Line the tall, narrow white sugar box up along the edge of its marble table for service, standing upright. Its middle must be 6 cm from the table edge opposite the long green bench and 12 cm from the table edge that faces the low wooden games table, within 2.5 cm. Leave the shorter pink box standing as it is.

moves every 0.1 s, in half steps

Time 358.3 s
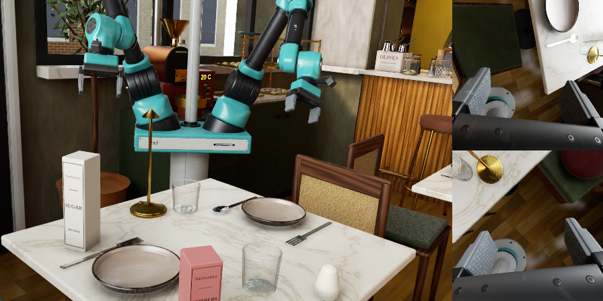C514 R412550581508590457404495471094 L565563622485582445416460464094

hold
R502496490 L501500492502502499500
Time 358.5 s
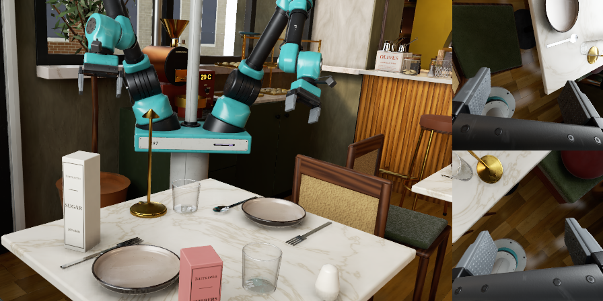C514 R412549581508590457404495471094 L566563622485582445416460464094

R507492474497502500500 L499502477505502496500
R513488450494504500500 L500504456506504492500
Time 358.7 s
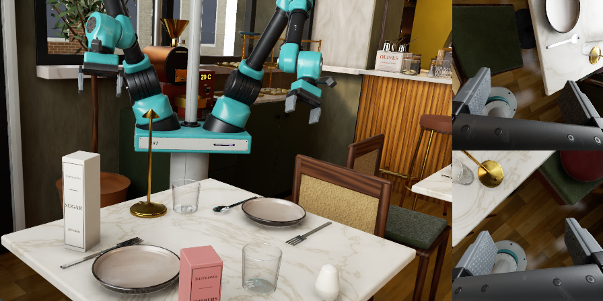C514 R413548577508589455404494472094 L565563618486584447415463464094

R518482428490508498500 L501504436510506487500
R523480410486510496500 L500502419510506484500
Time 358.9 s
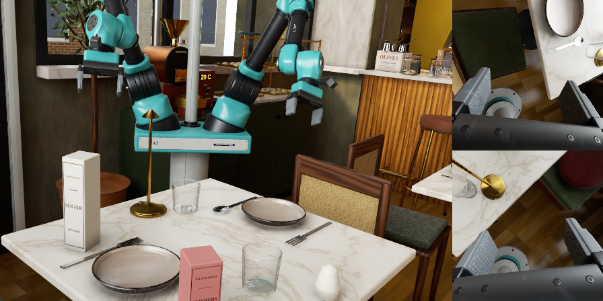C514 R415546568507587452403494476094 L565564610489586451412469465094

R526482400483512496500 L498500408509504482500
R529488395482514497500 L497498400506504479500
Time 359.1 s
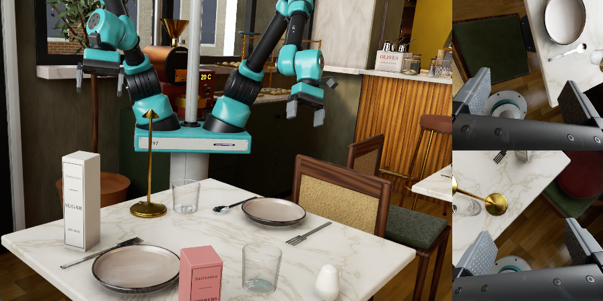C514 R418544557506584446402494481094 L565564600495588454409477465094

R529494395479516497500 L494494400503504479500
R527502399478516495500 L490492401499502480500
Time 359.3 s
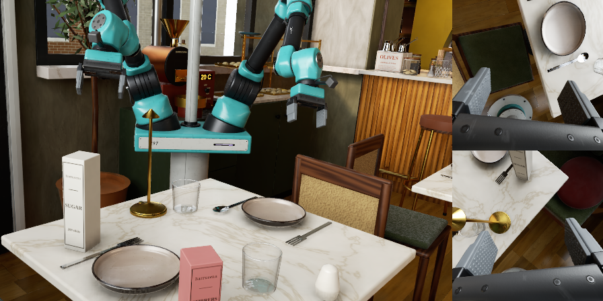C514 R421544546503580439401494487094 L564563589501589454407484466094

R527508407481514495500 L486490402496502480500
R523516413481512495500 L483488405495502481500
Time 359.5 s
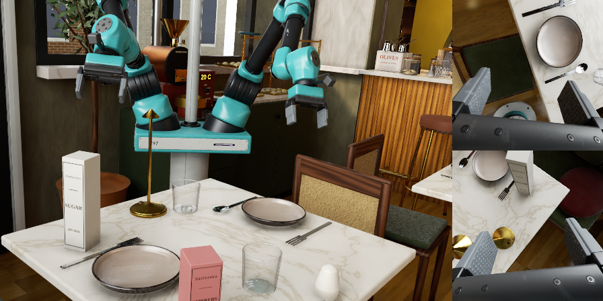C514 R424545536501575434400495493094 L562562578508588453406491467094

R522526414481512495500 L477488404490502482500
R519536416481514495500 L474486410489502483500
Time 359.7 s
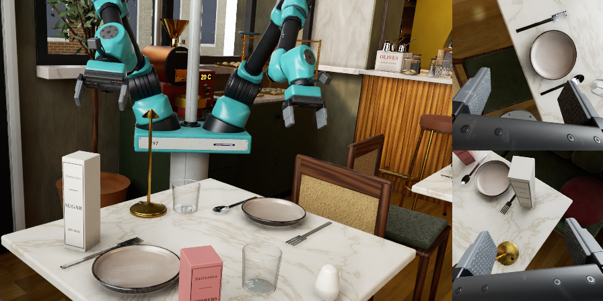C514 R427548526499571429400497498094 L560561568513586450405496468094

R516546416481514495500 L472486419490502488500
R510558419482512497500 L473488434489502491500
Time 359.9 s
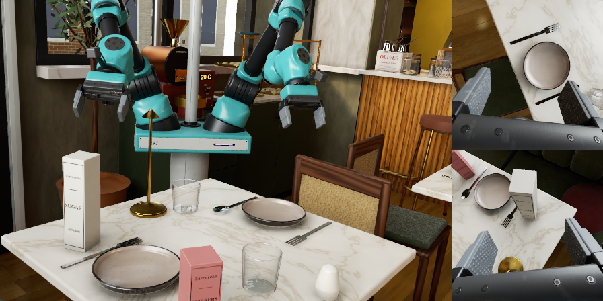C514 R428554517496566425400498503094 L556559559517583447405499469094

R506562427485510497500 L480492454491500495500
R501554445489506496500 L488494473495500497500
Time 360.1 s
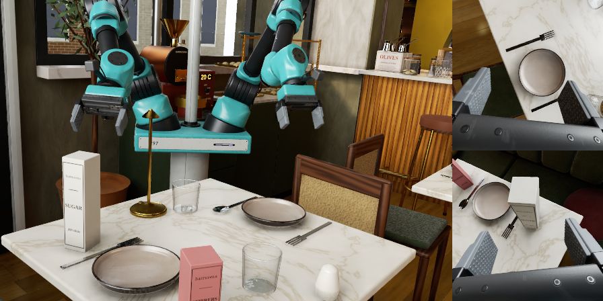C514 R429561510494562422400499507094 L554558555518581445405500469094

R498542463493504498500
R498524478
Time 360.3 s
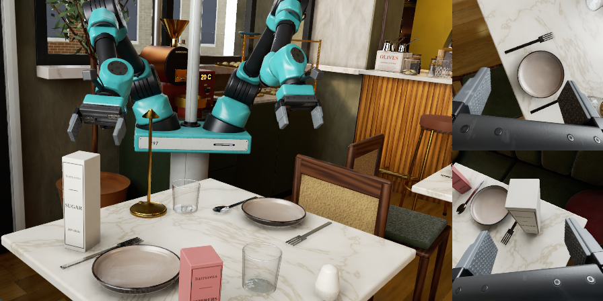C514 R428565507493561421400500508094 L554558555519581444405501469094

hold
R499500498
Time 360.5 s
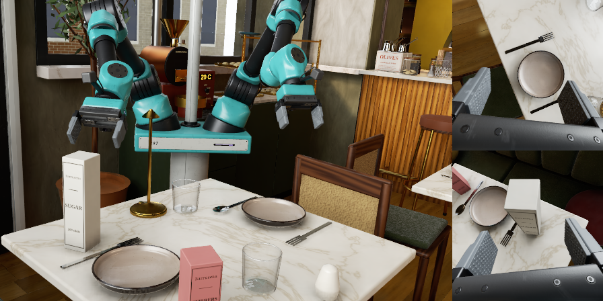C514 R428565506493560421400500508094 L554558555519581444405500469094

hold
R500500500500500500489
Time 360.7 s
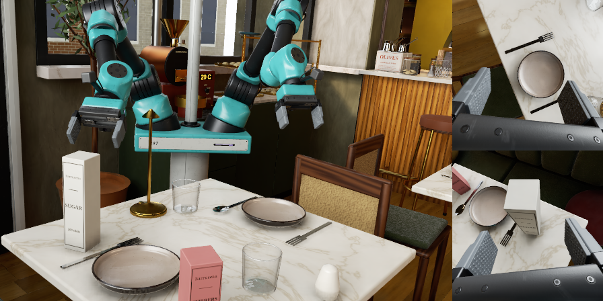C514 R428565506493560421400500508093 L554558555518581444405500469094

R500504494
R501510483497502500500
